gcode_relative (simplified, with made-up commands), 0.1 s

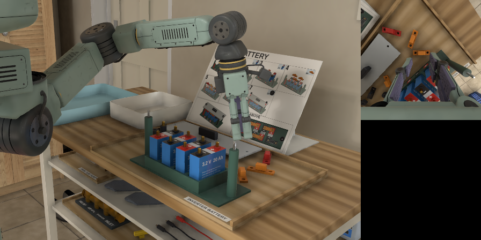R 683 -223 138, 13 -13 -98, -71 -70 0, 40. Base. Camera -85 -820 471, 65 69 -31, 73 -68 2

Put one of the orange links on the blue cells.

G91 G1 X0.7 Y-1.5 Z-16.7 A0.1 B0.1 C0.3 S40.3
